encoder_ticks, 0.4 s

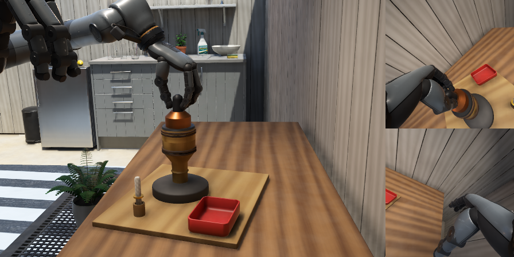R joints 100 50 -55 97 -105 99 -114, 505 10 352, 0 0 -100, 100 0 0, 96, tips 17 -13 122, 29 106 123, 6 107 125, -18 107 121. L joints -46 89 54 129 75 -67 44, 465 437 226, 1 0 -100, -98 -22 -1, 18, tips 17 -28 124, 25 -62 125, 6 -63 124, -14 -58 121. Torso joints 641. Base. Camera 914 -341 398, -45 85 -25, 89 46 -2
3181,2616,1423,3154,859,3173,747,96,17,-13,122,29,106,123,6,107,125,-18,107,121,1526,3062,2662,3518,2904,1286,2548,18,17,-28,124,25,-62,125,6,-63,124,-14,-58,121,641,0,0,2048

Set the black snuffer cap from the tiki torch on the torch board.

3181,2616,1423,3155,859,3173,747,96,17,-13,122,29,106,124,6,107,125,-18,107,121,1544,3068,2683,3508,2931,1257,2538,1,18,-39,121,25,-56,123,6,-60,123,-13,-57,121,641,0,0,2048
